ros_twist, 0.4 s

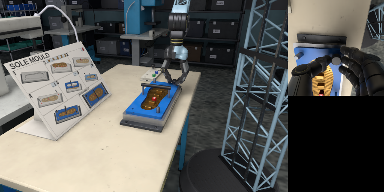R 362 -114 79, 0 0 -100, -83 56 0, 25, tips 0 -24 176, 30 19 177, 0 24 179, -30 19 177. Camera 773 834 454, -23 -88 -42, -97 26 0

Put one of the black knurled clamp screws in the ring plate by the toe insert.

twist: {linear: {x: 0.000, y: -0.002, z: -0.001}, angular: {x: 0.01, y: -0.01, z: -1.35}}
gripper: {position: 0.011}
thumb: {thumb_x: 0.000, thumb_y: 0.004, thumb_z: 0.000}
index: {index_x: 0.000, index_y: -0.003, index_z: 0.000}
middle: {middle_x: 0.000, middle_y: -0.001, middle_z: -0.001}
ring: {ring_x: 0.000, ring_y: -0.001, ring_z: 0.000}
